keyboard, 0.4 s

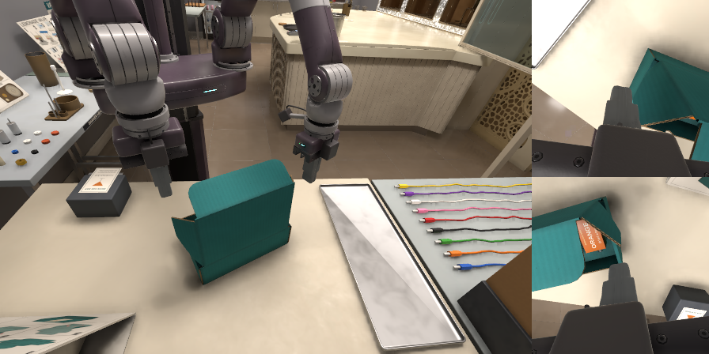R -167 312 331, 0 100 0, -89 0 -45, 0. L 128 375 461, 0 100 0, -75 1 -66, 0. Base. Camera 581, 4 64 77, 100 -6 0

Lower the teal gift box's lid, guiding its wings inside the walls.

R> a4 f59 s46 e5
